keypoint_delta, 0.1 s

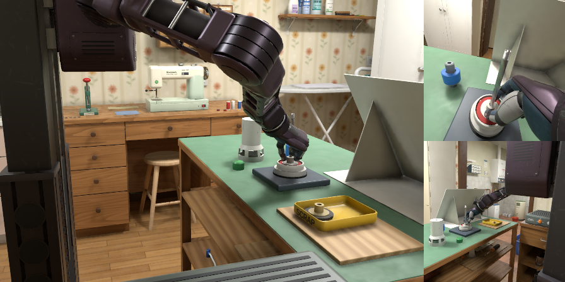R 198 273 971, -2 88 47, 100 0 4, 8, tips 13 26 104, 13 55 105, 6 38 52, -8 36 47, -18 35 42. Base. Camera 334, 0 23 97, 100 0 0

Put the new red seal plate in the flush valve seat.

R500500500487500500514500501t500490500i500510500m500498505r500499503l500499503 B500500500
